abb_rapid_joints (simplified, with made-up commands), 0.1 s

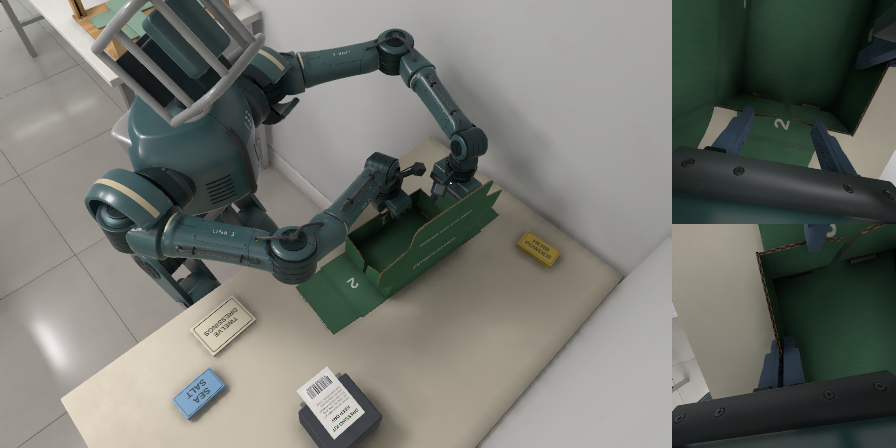R joints 89 -13 -98 73 84 -67 22, 416 207 46, 14 25 -96, 91 -41 2, 3. L joints 99 45 -104 83 101 -81 -78, 530 255 83, 0 -6 -100, -91 41 -2, 69. Torso joints 363. Base. Camera 612 -520 1046, -25 51 -82, 88 47 3
T_ROB_R: MoveAbsJ [89.4,-13.0,-97.8,72.8,84.4,-67.5,21.7], v10, fine, tool0;
T_ROB_R: g_MoveTo 2.5;
T_ROB_L: MoveAbsJ [99.4,44.5,-104.2,82.6,100.9,-81.4,-77.6], v10, fine, tool0;
T_ROB_L: g_MoveTo 68.9;
Set_torso [362.6];
Set_base [0.0,0.0,0.0];

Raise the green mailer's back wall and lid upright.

T_ROB_R: MoveAbsJ [88.0,-13.5,-98.9,71.5,84.0,-66.6,21.2], v100, fine, tool0;
T_ROB_R: g_MoveTo 0.5;
T_ROB_L: MoveAbsJ [98.4,44.5,-104.6,82.2,100.9,-81.2,-78.0], v80, fine, tool0;
T_ROB_L: g_MoveTo 69.5;
Set_torso [361.0];
